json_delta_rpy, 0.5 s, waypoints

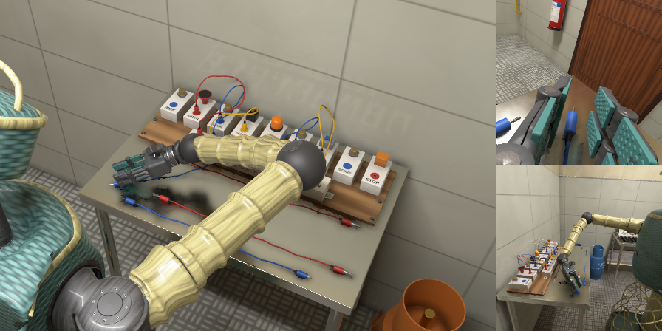R 580 185 898, -59 74 -33, 78 62 0, 30. Base. Camera -319 -665 2198, 62 30 -72, 47 -88 4

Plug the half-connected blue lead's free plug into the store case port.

{"arm": {"position": {"x": 0.0, "y": 0.0, "z": -8.4}, "rotation": {"roll": -0.4, "pitch": 0.0, "yaw": 0.5}, "grip": 0.17}}
